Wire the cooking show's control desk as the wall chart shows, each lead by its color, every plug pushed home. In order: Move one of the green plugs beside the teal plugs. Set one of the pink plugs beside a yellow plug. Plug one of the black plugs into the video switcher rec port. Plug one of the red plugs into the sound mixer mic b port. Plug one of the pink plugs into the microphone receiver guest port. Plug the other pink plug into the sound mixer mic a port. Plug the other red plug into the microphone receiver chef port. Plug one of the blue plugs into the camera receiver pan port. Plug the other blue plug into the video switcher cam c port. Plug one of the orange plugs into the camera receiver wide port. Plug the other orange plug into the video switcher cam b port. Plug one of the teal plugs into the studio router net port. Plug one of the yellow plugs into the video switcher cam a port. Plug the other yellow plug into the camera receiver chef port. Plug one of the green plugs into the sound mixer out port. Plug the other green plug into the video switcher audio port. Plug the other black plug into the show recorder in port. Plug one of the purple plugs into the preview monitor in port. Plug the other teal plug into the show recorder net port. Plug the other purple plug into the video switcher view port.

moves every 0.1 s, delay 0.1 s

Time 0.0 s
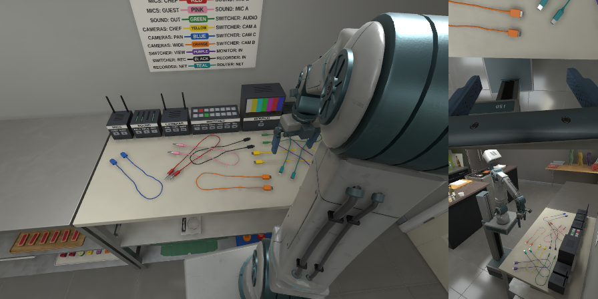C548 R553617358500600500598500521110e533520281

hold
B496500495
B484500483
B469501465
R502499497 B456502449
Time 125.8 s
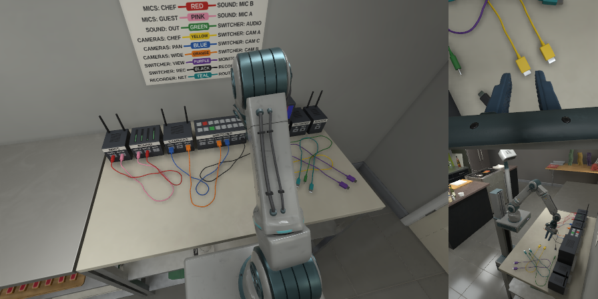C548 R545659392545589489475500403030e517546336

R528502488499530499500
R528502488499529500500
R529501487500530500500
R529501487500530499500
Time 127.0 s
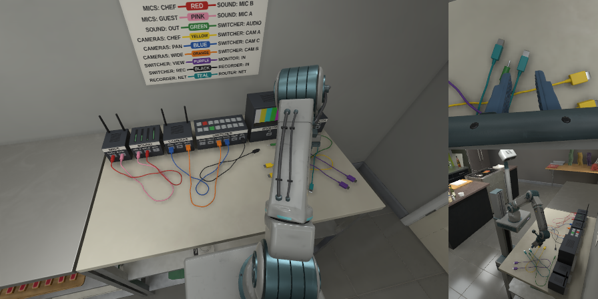C548 R580662377498587451400500505030e542559348

R502513495500522500500
R500510497500516500500
R499506498500510500500
R499503499
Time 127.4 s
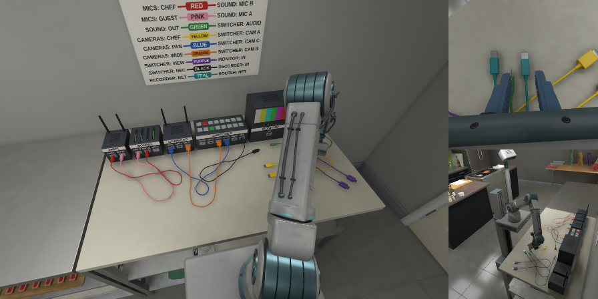C548 R582667375481587454407500538030e548563349

R499501499500501500500
hold
hold
R498506498500499500496
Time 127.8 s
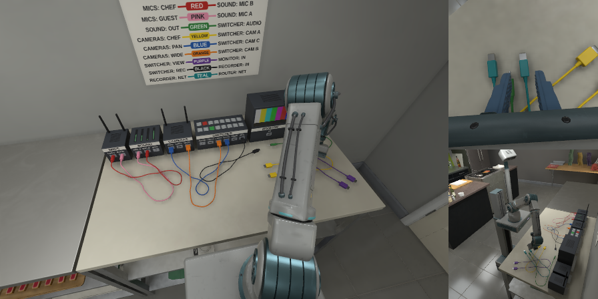C548 R582668374479587455409500542030e549563349

R497514495500498500500
R495522492500497500500
R494526491
R495524492500499500500
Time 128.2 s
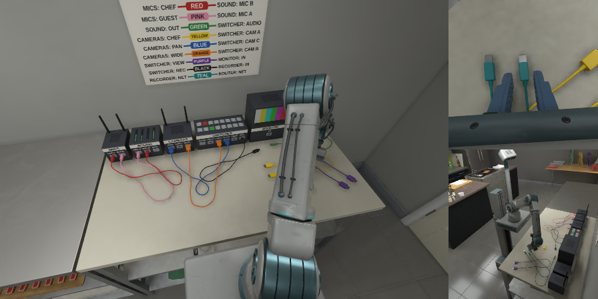C548 R580674373480587454408500539026e548565351

R498519496500499500500
R499511498
R500506499
hold
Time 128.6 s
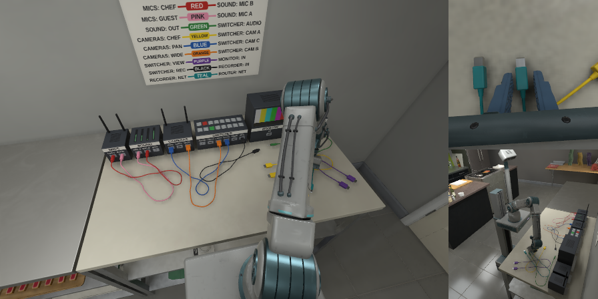C548 R579682370481586454408500538026e548569353

hold
R500500500500500500474
hold
hold
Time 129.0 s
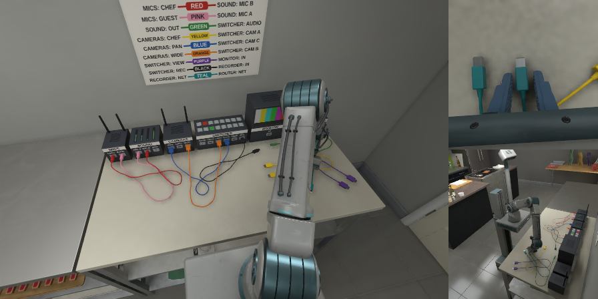C548 R579683370481587454408500538018e548569353

hold
R500499500
R500494500
R500487500
R500480500
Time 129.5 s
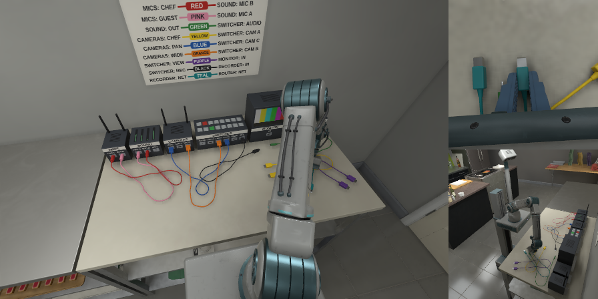C548 R579682370481587454408500538014e548568353

R500475500
R500477500
R500484500
R500492500
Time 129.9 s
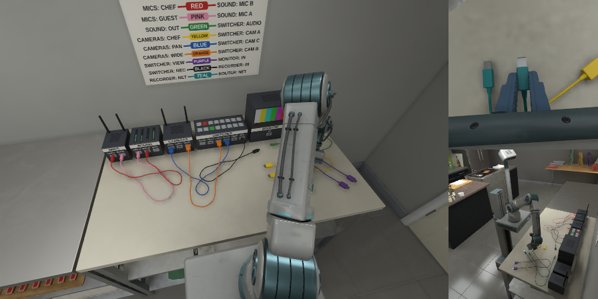C548 R579672370481587454408500538014e546562350

R500497500
hold
hold
R502498503500495500500
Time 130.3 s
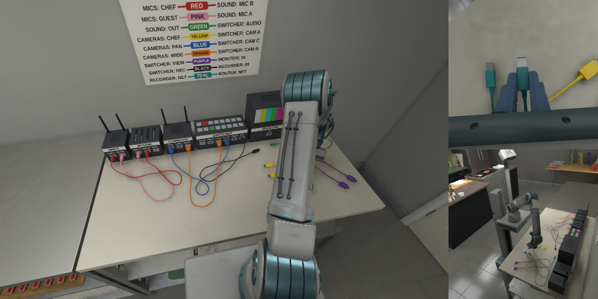C548 R579670370481587454408500538014e546561349

R505495506500489500500
R508491509500482500500
R510489511500477500500
R512487513500473500500
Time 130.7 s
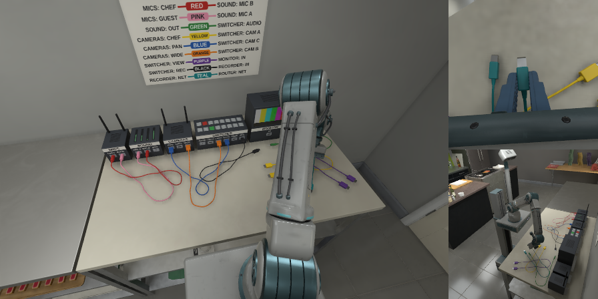C548 R581668372488587451403500523014e545561349

R514487514499471500500
R514488515499470500500
R514490516500470500500
R515492516500470500500
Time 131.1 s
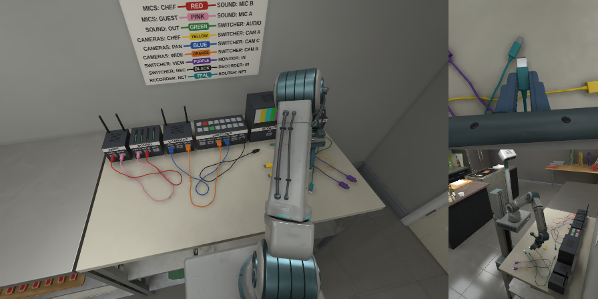C548 R587663379509586450402499481014e541560349

R515495515500470500500e498495497
R515497516500470500500
R515497516500470500500
R515497516500470500500
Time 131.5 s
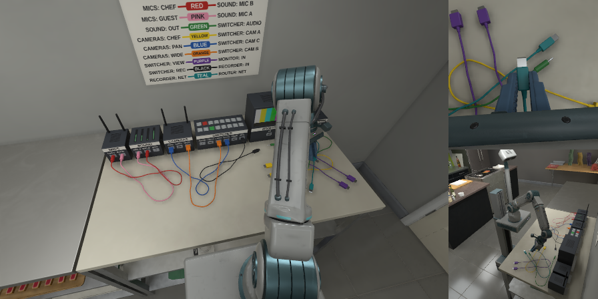C548 R593660386530586460420499439014e540558348

R515499517500471500500
R515500516500471500500
R515500516500470500500
R515500516500470500500
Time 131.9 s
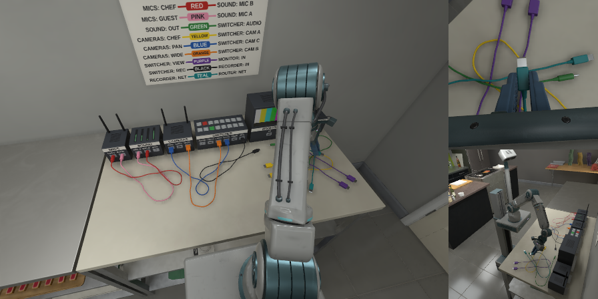C548 R600660393545586476455499411014e540556346

R516501517500470500500
R516501517500470500500e514493492
R515501516500470500500e517493491
R515502516500471500500e519495492
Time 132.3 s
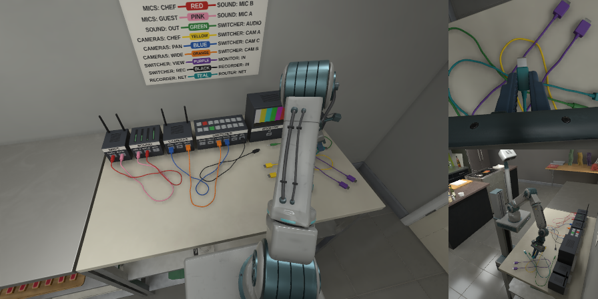C548 R606660400551586498499499400014e544553343

R515503517500471500500e522497491
R516502517500470500500
R516502516501470500500
R516502517501470500500
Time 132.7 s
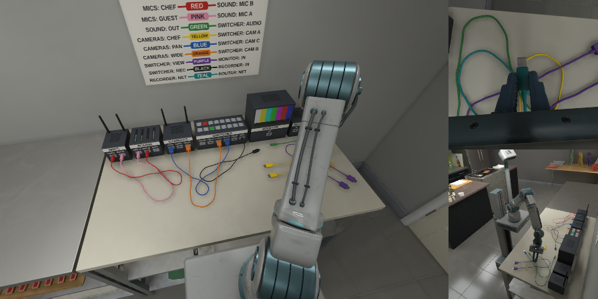C548 R613661408547586520542498409014e553552339

R515504518500470501500
R515504518500470501500
R514504519500470500500
R513505520500470500500
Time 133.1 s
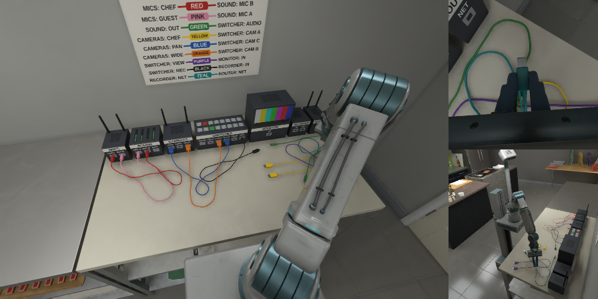C548 R619662416533586539578498437014e573554332

R512507522501470501500
R511508524501470501500
R508510526501470501500
R502515531500472500500
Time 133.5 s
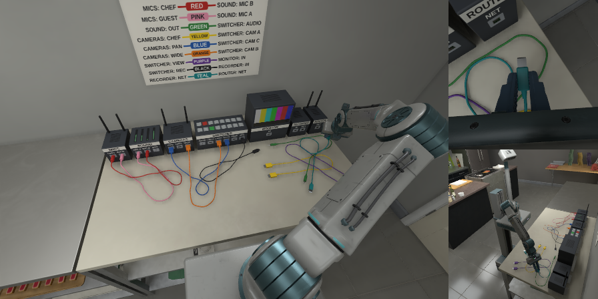C548 R624665425513586550598498478014e597570322

R498518533500476500500
R495517528501482500500
R496512519501488500500
R498505509500493500500
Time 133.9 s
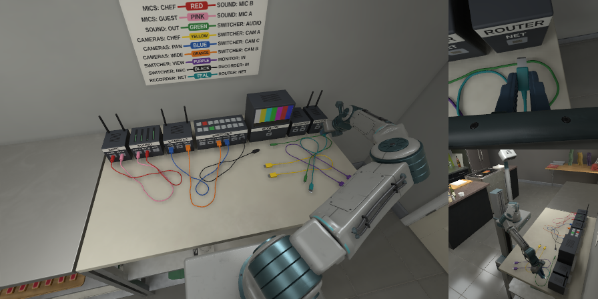C548 R624672438494586551599499514014e605594326

hold
R499500500
hold
hold
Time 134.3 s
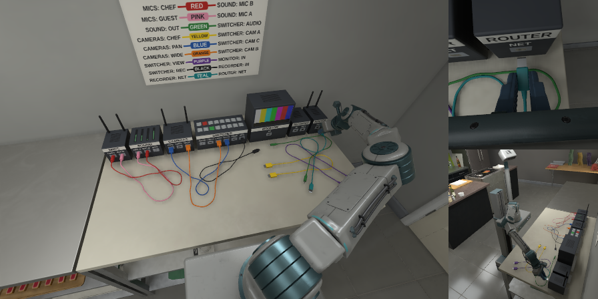C548 R624673441491586551598499520014e605599329

hold
R500499504501500500500
R499499507502501500500
R498500507
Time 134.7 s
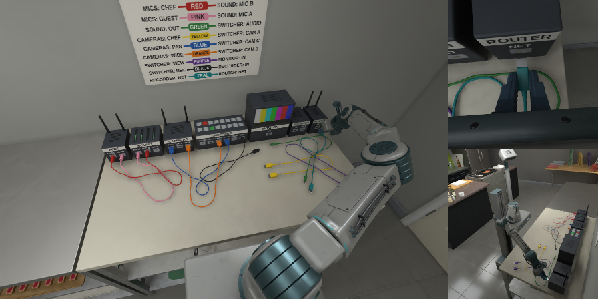C548 R624673442491585552598499519014e604599330

R499500506
R500500505
R499500505
R499500506
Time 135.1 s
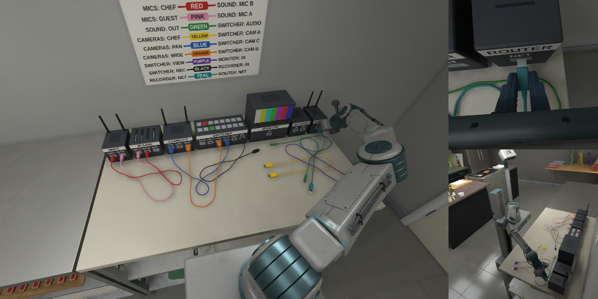C548 R623673444491585552598499519014e603601332

R499500509
R499500510
R498501510
R498501513
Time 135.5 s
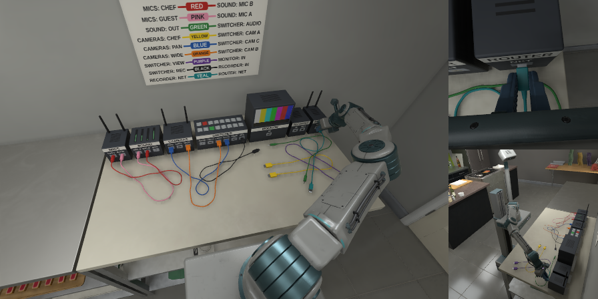C548 R623673446491585551598499519014e601602335

R498501513501500499500
R498501512
R498501511
R499501506
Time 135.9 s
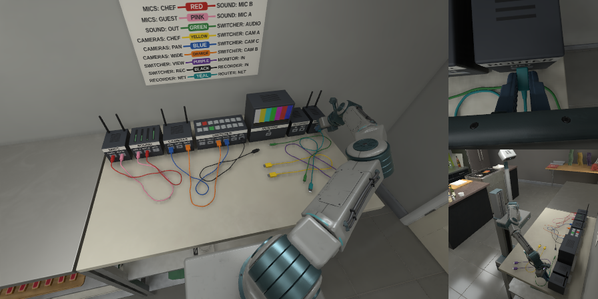C548 R622672448491586550598499520014e599604338

R499501502e507498492
R499501501
hold
R499501502
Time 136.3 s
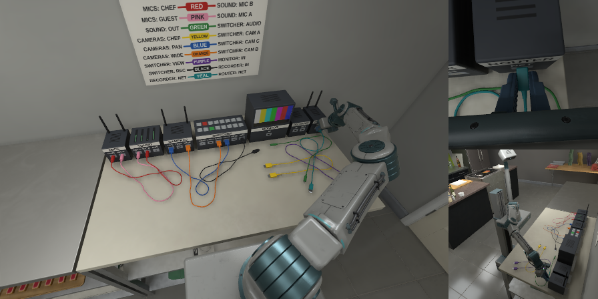C548 R623673447492585552598498519014e601603334

R499501502
hold
R499501502501500500514
R499501502501500500510
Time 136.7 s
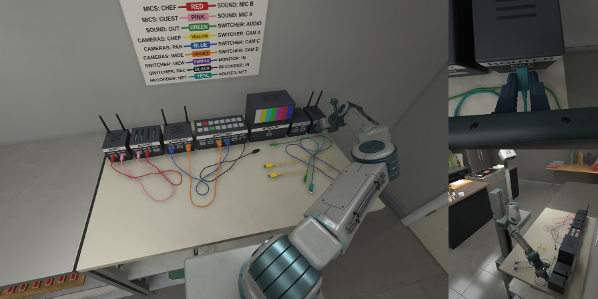C548 R623673446492585552598498519019e601603334

R500499500
R501491495
R502483490
R504479483
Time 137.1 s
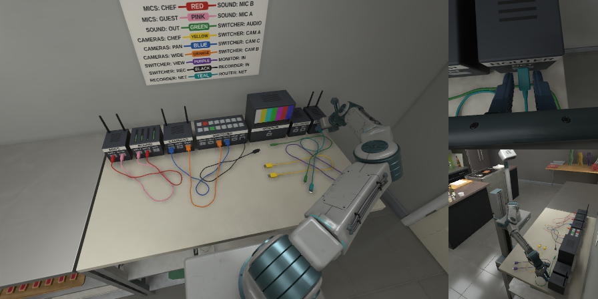C548 R623671445492585552598498519024e602602333

R505478476500500501505
R506479470
R506480466500500500504
R506479463
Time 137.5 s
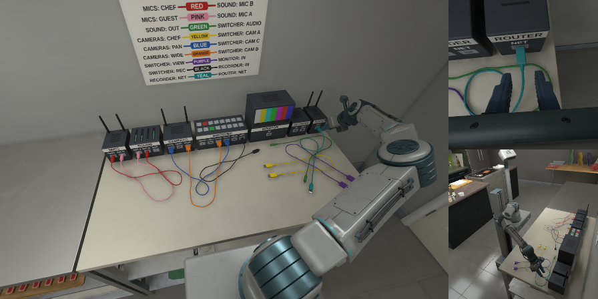C548 R625662434492585553598498519033e607591323

R507478460500499500504e511475461
R508478459e510478460
R508479461499500501500e507481463
R505483470
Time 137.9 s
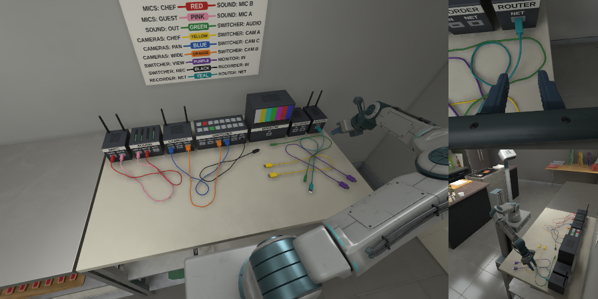C548 R629652417492585553598497519037e612579306

R503489480
R502495490
hold
hold
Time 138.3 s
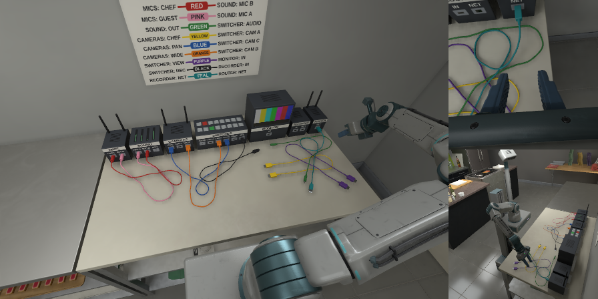C548 R630648410491585552598498519037e613574297

hold
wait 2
R499500500
R494503501499497499500
R486508501498493499500e496497507
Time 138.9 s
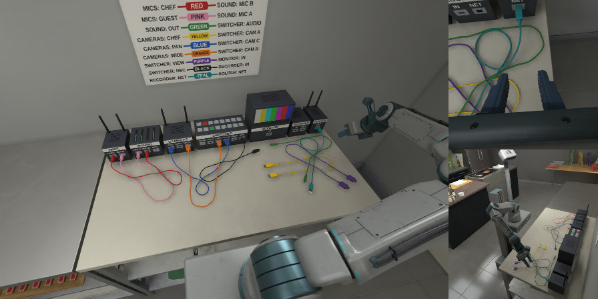C548 R630648410491585552598498519037e613574297

R476513500496489498500e493494512
R467517499494485497500e490492516
R459521497493480497500e487491520
R454524494493477498500e484489523
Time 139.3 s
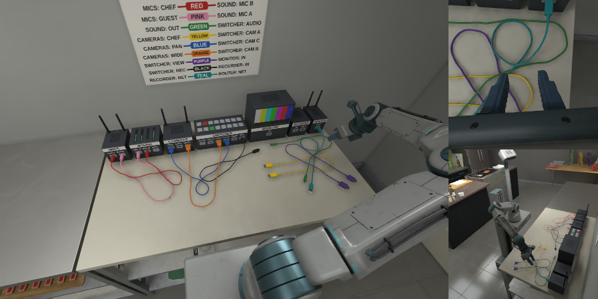C548 R618654410485589544592497538037e610572302

R451524490492474498500e481488526
R448524486492472498500e478487527
R448522482492471499500e475485527
R450519478493470500500e471484527
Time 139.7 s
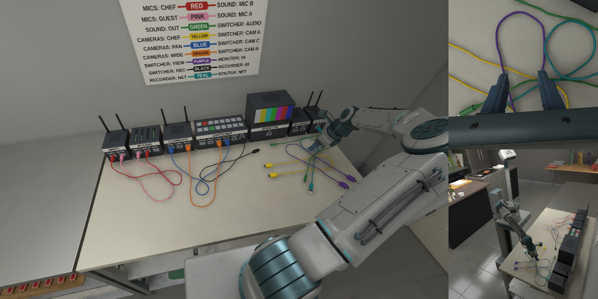C548 R596665404474593525570500571037e602567313

R453516475494470501500e469484525
R457512474496471502500e468484523
R462507475497473502500e467484520
R466503476499475503500e467485517
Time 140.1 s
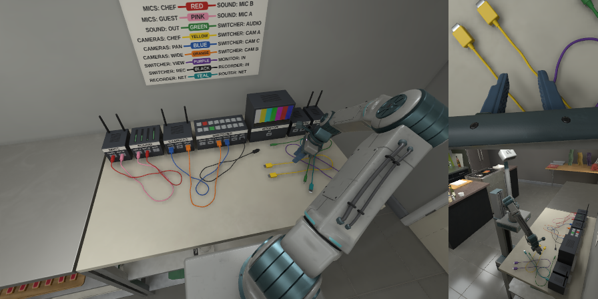C548 R577672393466594505533507594037e589560323

R469500478500477504500e468485514
R474498480501479504500e470486511
R478496483502481504500e472488509
R481495486503484503500e474489506
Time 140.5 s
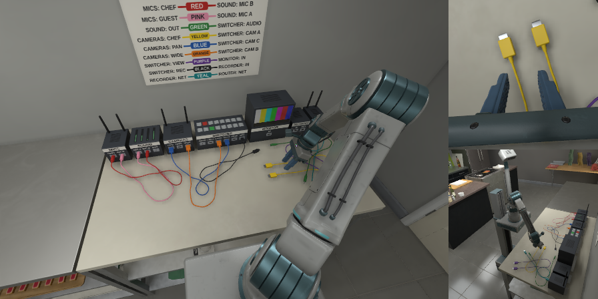C548 R564672384462592494500507600037e575553329

R485494490503487503500e478490504
R488495492503490503500e483492503
R491496494503493502500e487494501
R494497496502495501500e491496500
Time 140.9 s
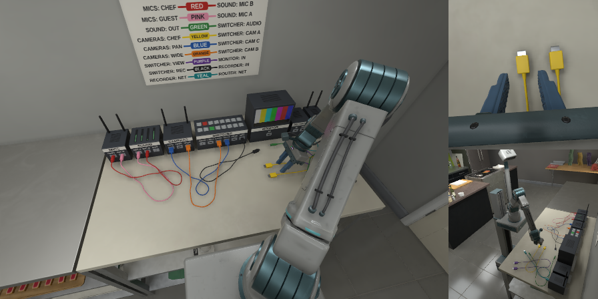C548 R558670380459591491482501598037e565549331

Re496499501
hold
hold
hold
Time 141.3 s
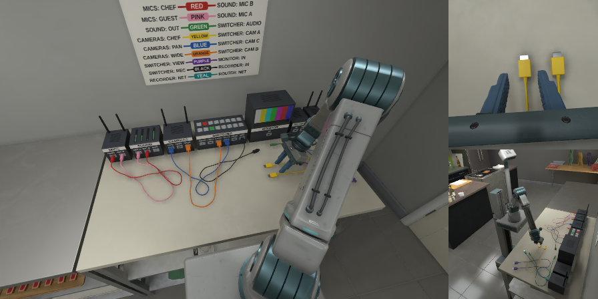C548 R557669379459591491479500598037e563548331

R498506500500500500497
R495514500
R493522500
R493526499500501500500
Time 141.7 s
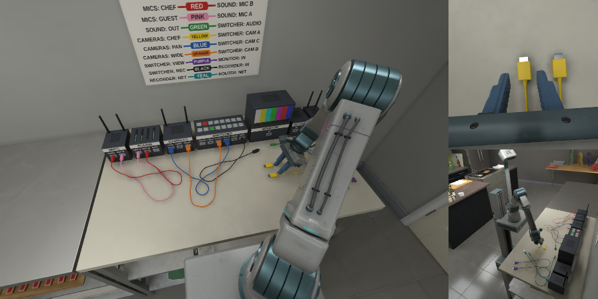C548 R556673379459591491479500598034e563550333

R495523499
R497518499
R498511500
R499505500
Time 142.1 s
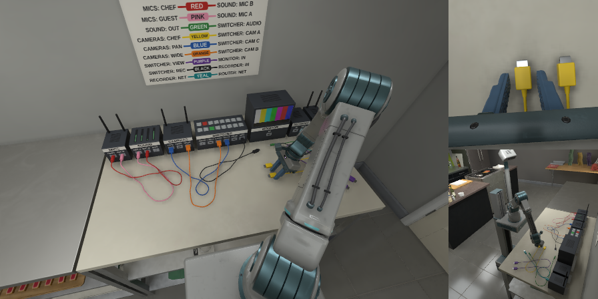C548 R554682379459591491479501598034e566555337

R500502500
hold
hold
R500501500500500500466
hold
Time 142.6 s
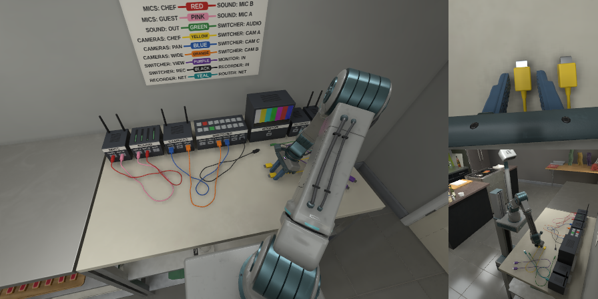C548 R554683379459591491479500598034e566556338

hold
hold
R500500499
R500494499
R500487499
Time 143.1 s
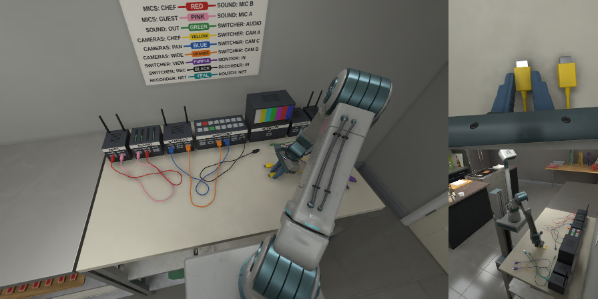C548 R554683379459591491479500598020e566556337

R500480500
R500475500
R500477500
R500483500e492490494
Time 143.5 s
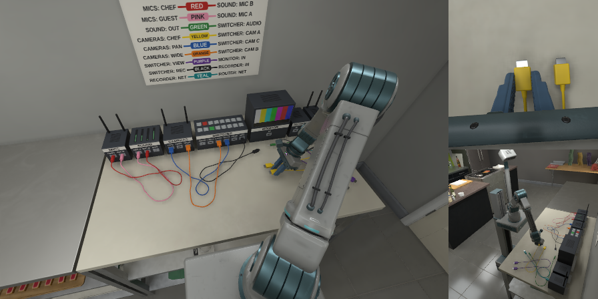C548 R554675379459591491480500598020e564551334

R500492500
hold
R500500500
hold
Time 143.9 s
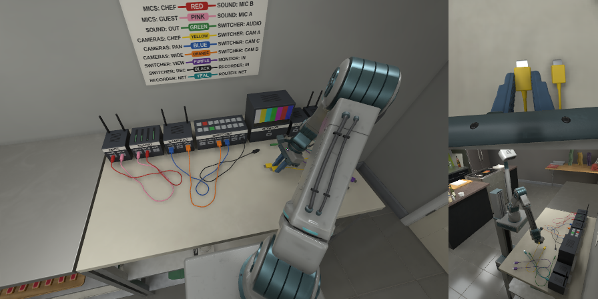C548 R554671379459591491479500598020e562548332

R498499500500501500500
R492494502500505500500
R485488504500510500500
R474482507500517500500
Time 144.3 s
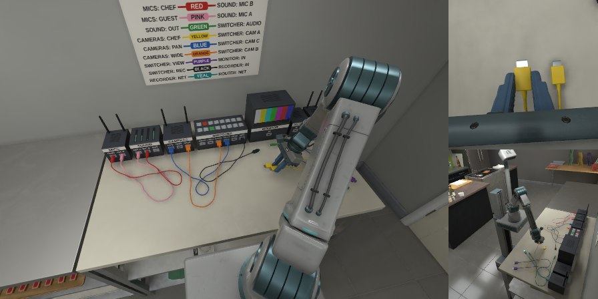C548 R552670379458591492483500598020e561547331

R464479509500524500500
R457481510501528500500
R453487511501529500500
R451494512500529500500
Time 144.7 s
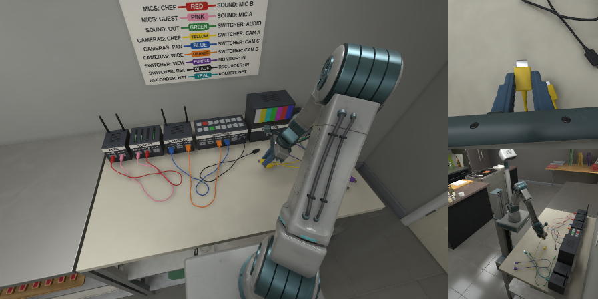C548 R538662383458591507516500599020e552539325

R450498513500530500500
R449501512500530500500
R449503512500530500500
R449505513500530500500
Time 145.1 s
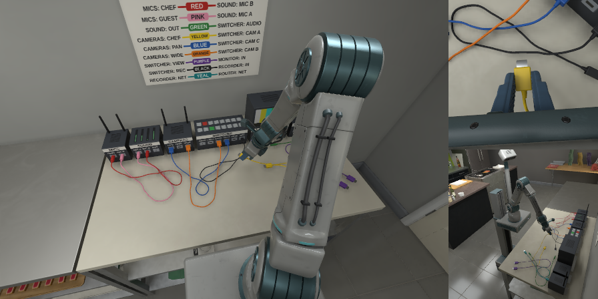C548 R516660387465591524557500582020e540535323

R450506515500529499500
R456507517501527499500
R462509520501524500500
R469512525500521500500e441518506
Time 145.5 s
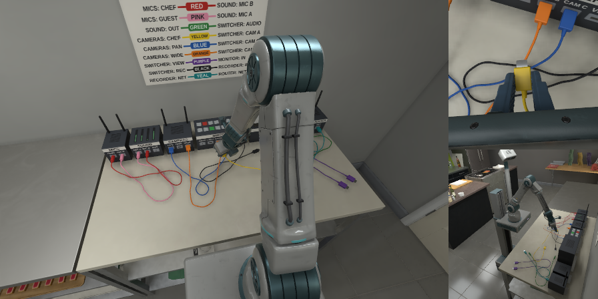C548 R495663393479591536586500550020e520537325

R476518533500518500500e443527511
R483520536501515500500e451531513
R491516529501510500500e467527512
R497510518500505500500e482517508
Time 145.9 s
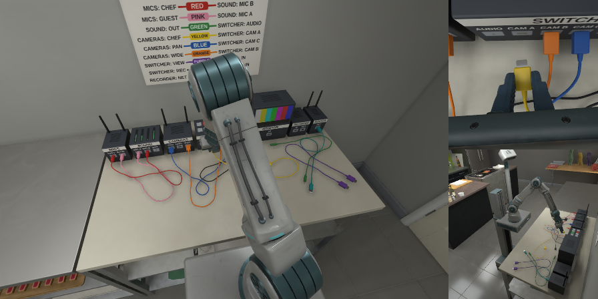C548 R484670406490591540597500525020e496547329

R499504508500502500500e494508504
hold
hold
hold
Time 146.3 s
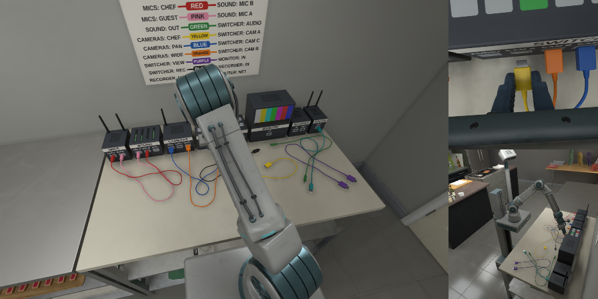C548 R483673411492591541598500520020e491552331

R500501503
R500501505500501500500
R500500506
R499500505
